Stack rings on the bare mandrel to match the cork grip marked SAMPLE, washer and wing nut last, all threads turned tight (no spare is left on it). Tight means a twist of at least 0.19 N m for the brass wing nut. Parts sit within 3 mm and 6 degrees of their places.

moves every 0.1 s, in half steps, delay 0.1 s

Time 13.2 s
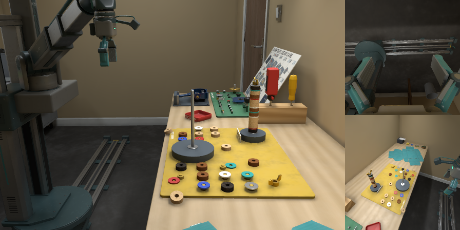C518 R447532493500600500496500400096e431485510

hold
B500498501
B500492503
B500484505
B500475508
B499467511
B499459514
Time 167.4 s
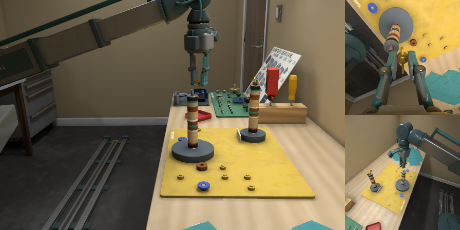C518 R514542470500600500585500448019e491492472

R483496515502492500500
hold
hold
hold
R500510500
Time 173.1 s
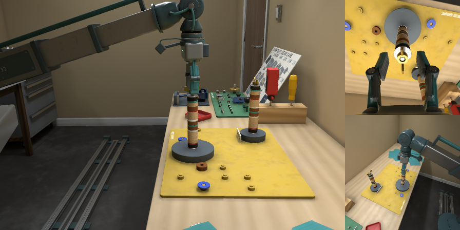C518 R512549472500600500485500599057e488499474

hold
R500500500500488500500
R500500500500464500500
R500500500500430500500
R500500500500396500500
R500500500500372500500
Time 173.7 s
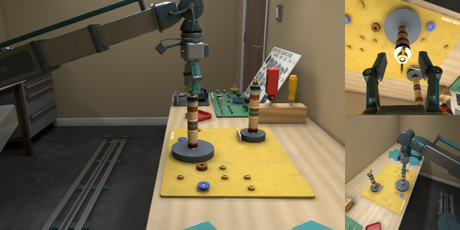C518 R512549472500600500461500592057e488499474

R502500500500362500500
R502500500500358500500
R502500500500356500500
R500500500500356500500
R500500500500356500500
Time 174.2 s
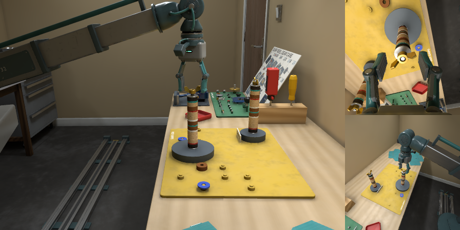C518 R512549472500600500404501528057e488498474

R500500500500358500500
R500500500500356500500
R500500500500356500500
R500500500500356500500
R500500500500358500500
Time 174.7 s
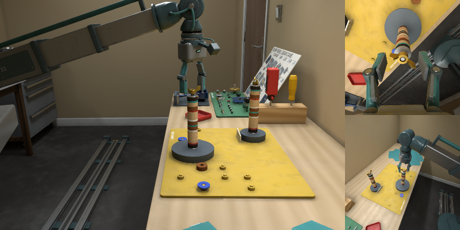C518 R512549472500600500435501424057e488498474

R500500500500358500500
R500500500500356500500
R500500500498356500500
R500500500498356500500
R500500502500358500500
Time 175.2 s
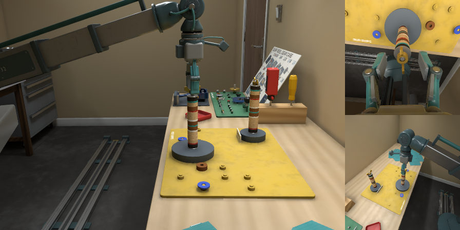C518 R512549472500600500532500405057e488498474

R500500502500358500500
R500500500500356500500
R500500500500356500500
R500500500500356500500
R500500500500356500500
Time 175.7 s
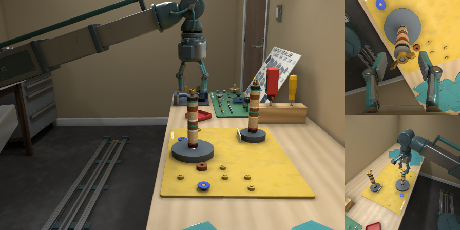C518 R512549472500600500598500480057e488498474

R500500500500356500500
R500500500500358500500
R500500500500358500500
R500500500500368500500
R500500500500388500500
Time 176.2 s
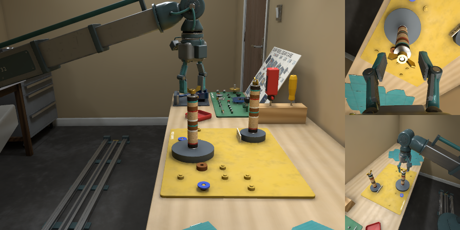C518 R512549472500600500568500574057e489498474

R500500500500420500500
R500500500500456500500
hold
hold
R500500500500500500460
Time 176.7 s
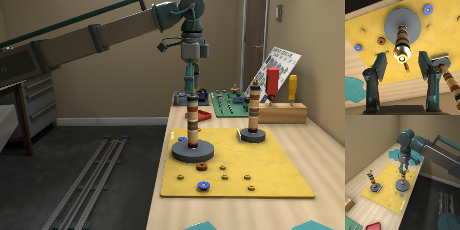C518 R512549472500600500529500596057e488498474

R500500500500500500460
R500500500500500500460
R500500500500500500460
hold
hold
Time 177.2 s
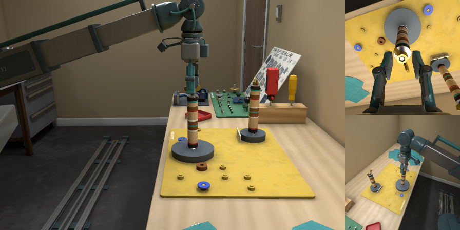C518 R512549472500600500528501596021e488498474

hold
hold
R500500500500514500500
R500500502500538500490
R500500502500572500500
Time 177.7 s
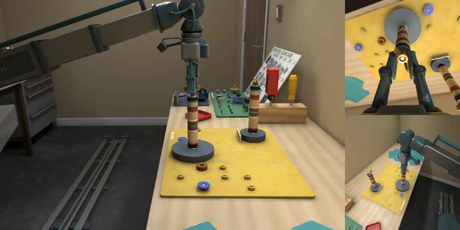C518 R512549472500600500532501595019e488498474

R500502502500604500500
R500502502500626500500
R500502502500638500500
R500502502500642500500
R500502502500644500500
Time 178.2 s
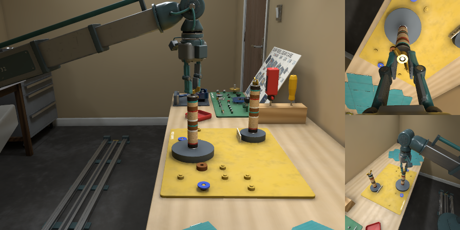C518 R512549472499600500590501544019e489499474

R502502502500644500500
R502500502500644500500
R502500502500644500500
R502500502500644500500
R502500500500644500500
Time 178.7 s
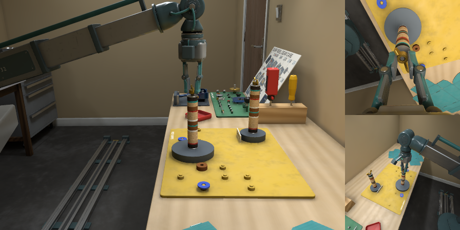C518 R512549472499600500584501445019e488499474

R502500500500644500500
R502500500500644500500
R502500500500644500500
R502500500500644500500
R502500500498644500500
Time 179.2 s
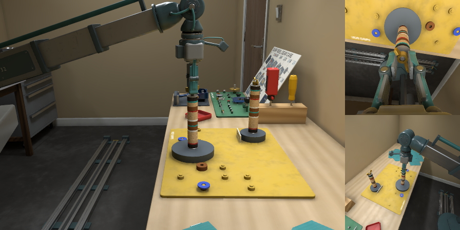C518 R512549472500600501495501400019e488499474

R502500500498644500500
R502500500498644500500
R502500500500644500500
R502500500500644500500
R500500500500644500500
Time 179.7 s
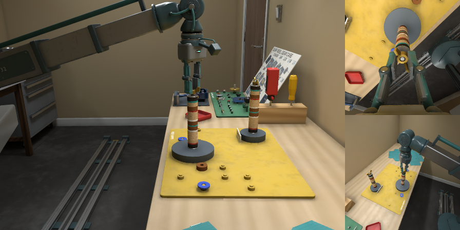C518 R512549472500600500412500453019e488499474

R500500500500644500500
R500500500500644500500
R500500500500644500500
R500500500500644500500
R500500500500644500500
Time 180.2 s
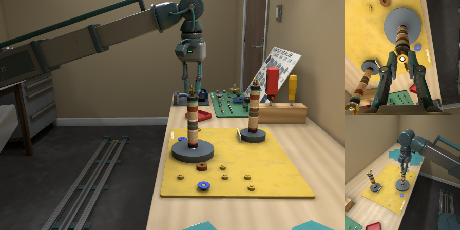C518 R512549472500600500415500553019e488499474

R500500500500632500500
R500500500500612500500
R500500500500580500500
hold
R500500500500518500500
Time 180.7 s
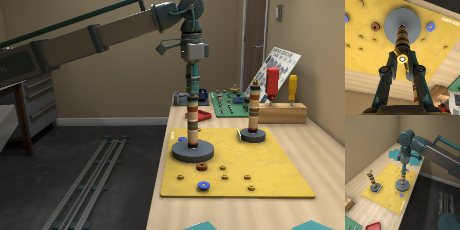C518 R512549472500600500481500598019e488499474

hold
hold
hold
R500500500500500500538
hold
hold
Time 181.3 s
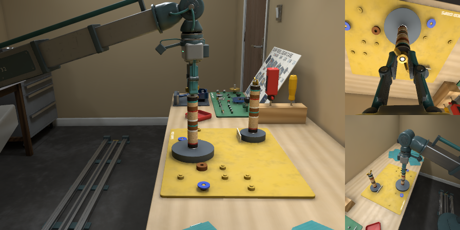C518 R512549472500600500485500599019e488499474

hold
hold
hold
hold
hold
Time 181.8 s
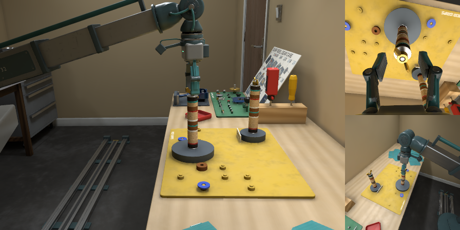C518 R512549472500600500485500599057e488499474

R500500500500490500500
R500500500500470500500
R500500500500438500500
R500500500500402500500
R500500500500376500500
R500500500500362500500
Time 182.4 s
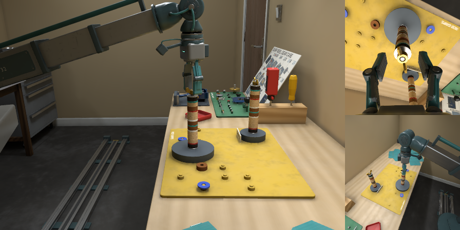C518 R512549472500600500449500586057e488499474

R500500500500358500500
R500500500500356500500
R500500500500356500500
R500500500500356500500
R500500500500356500500
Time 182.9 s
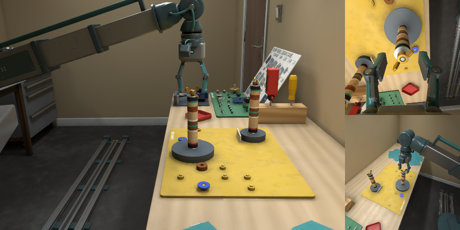C518 R512549472500600500400500501057e488499474

R500500500500358500500
R500500500500358500500
R500500500500358500500
R500500500500356500500
R502500500500356500500
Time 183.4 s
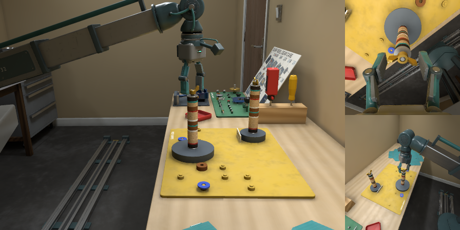C518 R512549472500600501440500420057e488499474

R502500500500356500500
R500500500500356500500
R500500500500370500500
R500500500500396500500
R500500500500430500500
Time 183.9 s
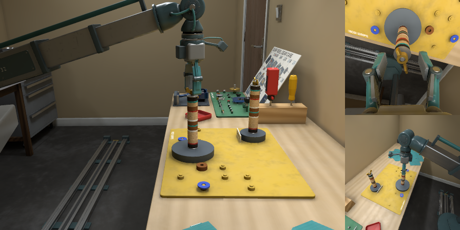C518 R512549472500600500545501411057e489499474

R500500500500462500500
hold
hold
R500500500500500498460
R500500500500500498460
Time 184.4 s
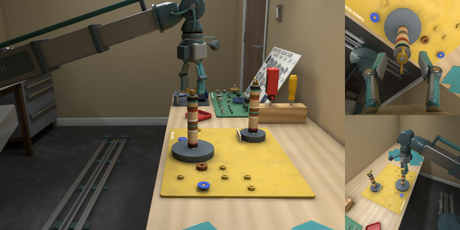C518 R512549472499600500564501424057e489499474

R500500500500500500460
R500500500500500500463
hold
hold
hold
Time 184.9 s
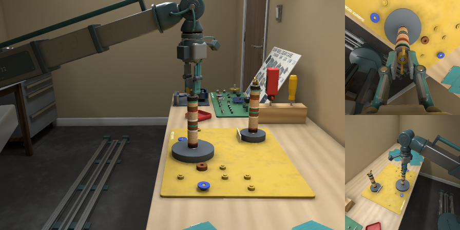C518 R512549472500600500564500424019e488499474

hold
R500500500500512500500
R500500500500532500490
R500500500500564500500
R500500500500598500500
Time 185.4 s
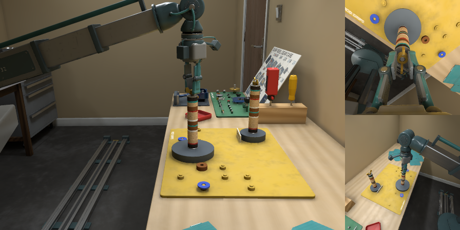C518 R512549472500600500557500418019e488499474

R500502500500624500500
R500502500500638500500
R500502500500642500500
R500502500500642500500
R500502500500644500500
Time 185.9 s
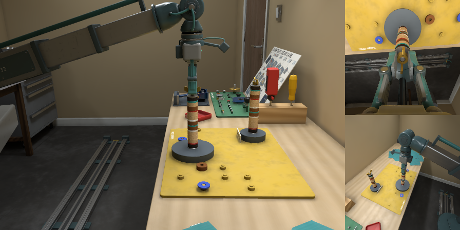C518 R512549472500600500470500404019e488499474

R500502500500644500500
R500502500500644500500
R500502500500644500500
R500502500500644500500
R500502500500644500500
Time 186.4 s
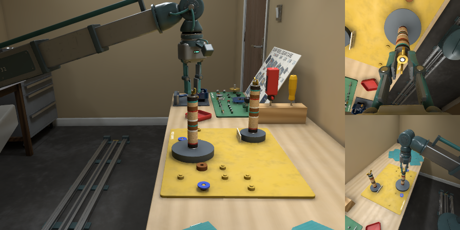C518 R512549472501600500403500477019e488499474

R500502502500644500500
R500502502500644500500
R500502502500644500500
R500502502500642500500
R500502500500630500500
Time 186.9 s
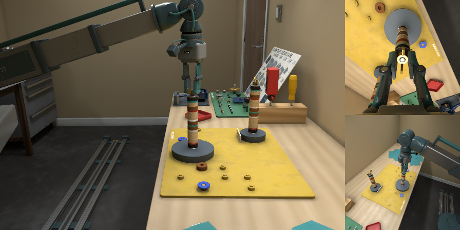C518 R512549472500600499431501572019e488499474

R502502500500604500500
R502502500502572500500
hold
hold
R502500500500504500500
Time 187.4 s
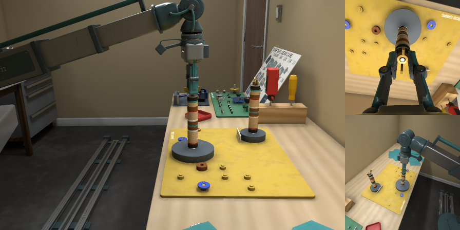C518 R512549472500600500484500599019e488499474

hold
hold
R502500500500500500538
hold
hold
hold
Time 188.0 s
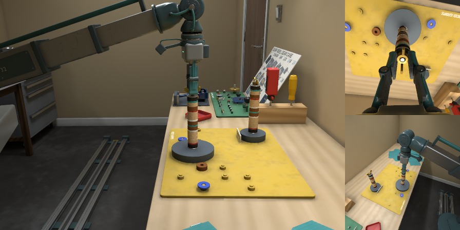C518 R512549472500600500485500599022e488499474

hold
hold
hold
hold
R498500500500496500500
R500500500500474500500
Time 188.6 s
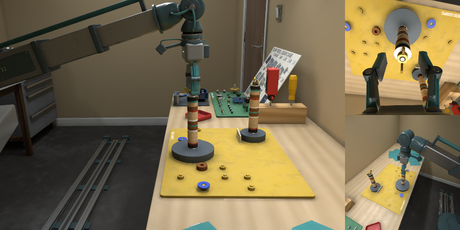C518 R512549472500600500485500599057e488499474

R500500500500448500500
R500500500500410500500
R500500500500384500500
R500500500500366500500
R500500500500360500500
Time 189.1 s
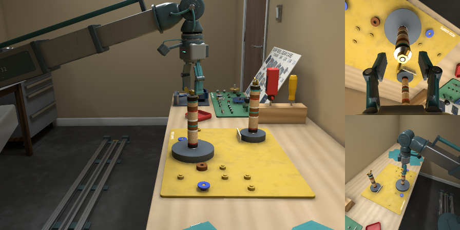C518 R512549472500600499438500578057e488499474

R500500500502356500500
R500500500502356500500
R500500500500356500500
R500500500500356500500
R500500500500356500500
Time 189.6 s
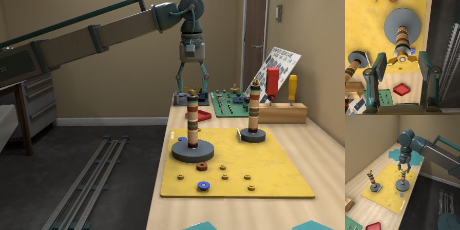C518 R512549472500600500401500486057e488499474

R500500500500358500500
R502502500500358500500
R502500500500358500500
R502500500500356500500
R500500500500356500500
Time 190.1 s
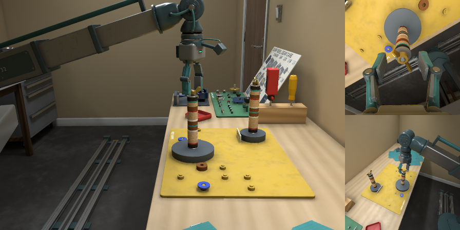C518 R512549472500600500461500408057e488499474

R500500500500356500500
R500500500500356500500
R500500502500356500500
R500500502500356500500
R498500502500358500500
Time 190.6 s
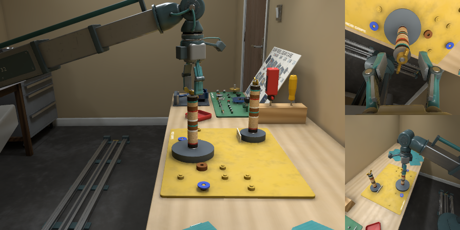C518 R512549472500600500560500420057e488499474

R500500500500358500500
R500500500500358500500
R500500500500356500500
R500500500500356500500
R498500500500356500500
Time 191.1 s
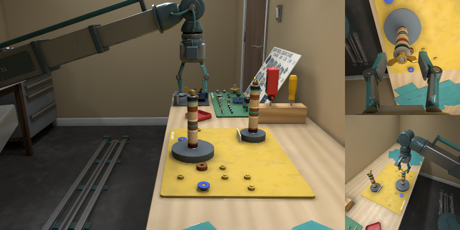C518 R512549472500600500599500511057e489499474

R498500500500356500500
R500500500500360500500
R500500500500378500500
R500500500500404500500
R500500500500440500500
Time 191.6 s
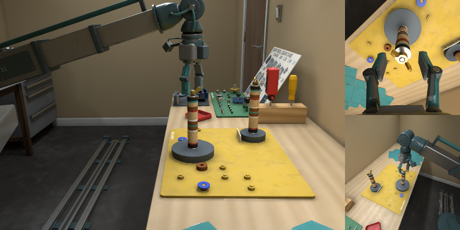C518 R512549472499600500547501588057e488499474

hold
hold
R500500500500498500460
R500500500500500500460
R500500500500500500460
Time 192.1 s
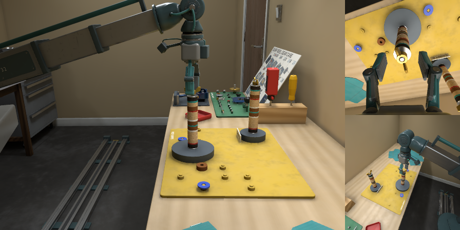C518 R512549472500600500529501596055e488499474

R500500500500500500460
hold
hold
hold
hold
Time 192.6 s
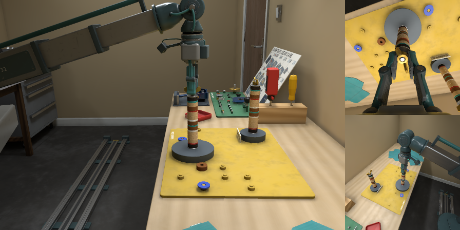C518 R512549472500600499529501596019e488499474

R500500500500504500500
R500500500500524500490
R500500500500552500500
R500500500500590498500
R500500502500618498500
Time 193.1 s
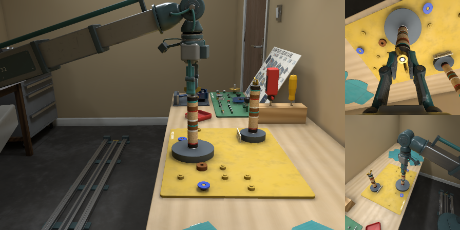C518 R512549472499600500544501590019e488499474

R500500502500634500500
R500500502500640500500
R502500500500642500500
R502500500500644500500
R502500500500644500500
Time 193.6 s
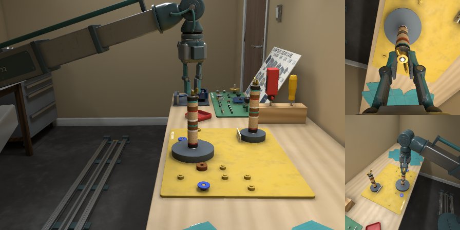C518 R512549472499600500599501514018e489499474

R502500500500644500500
R502500500500644498500
R502500500500644498500
R502500500500644500500
R502500500500644500500
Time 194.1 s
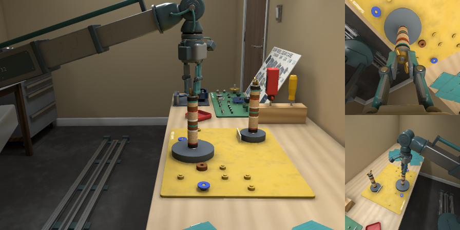C518 R512549472500600500563500422018e488499474

R502500500500644500500
R502500500500644500500
R502500500500644500500
R502500500500644500500
R500500500500644500500
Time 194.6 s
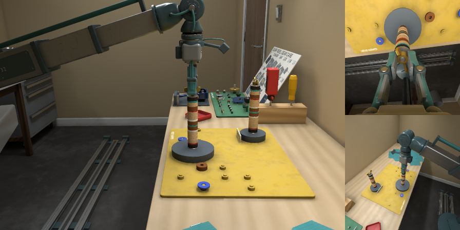C518 R512549472500600501464500407018e488499474

R500500500500644500500
R500500500498644500500
R500500500498644500500
R500500500500644500500
R500500500500644500500
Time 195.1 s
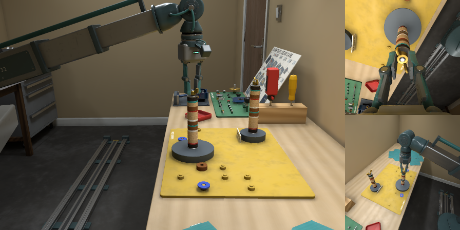C518 R512550472500600500401500483018e488499474

R500500500500642500500
R500500500500642500500
R500500500500644500500
R500500500500640500500
R500500500500622500500
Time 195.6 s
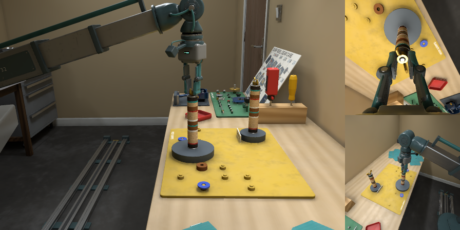C518 R512550472500600500435500576018e488499474

R500500500500598500500
R500500500500562500500
hold
hold
hold
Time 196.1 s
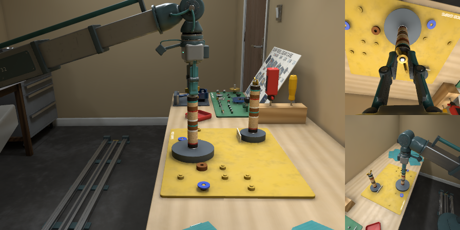C518 R512550472500600500485500599018e488499474

hold
R500500500500500500538
hold
hold
hold
hold
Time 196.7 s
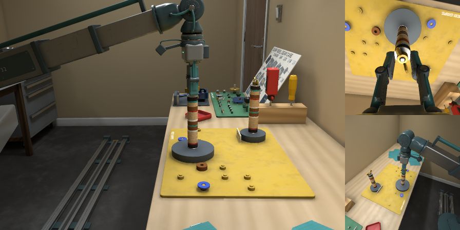C518 R512550472500600500485500599040e488499474

hold
hold
hold
R500500500500486500500
R500500500500464500500
R500500500500430500500
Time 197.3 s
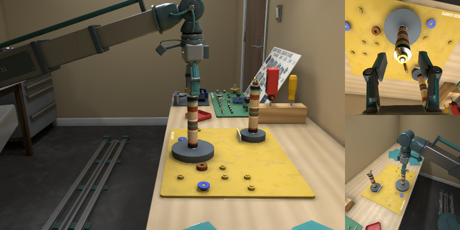C518 R512550472500600500481500598057e488499474

R500500500500396500500
R500500500500372500500
R500500500500362500500
R500500500500358500500
R500500500500358500500
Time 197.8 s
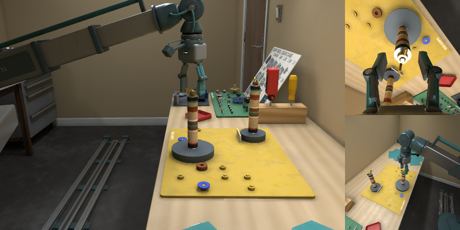C518 R512550472500600500417500556057e488499474

R500500500500356500500
R500500500500356500500
R500500500500356500500
R502500500500356500500
R502500500500356500500
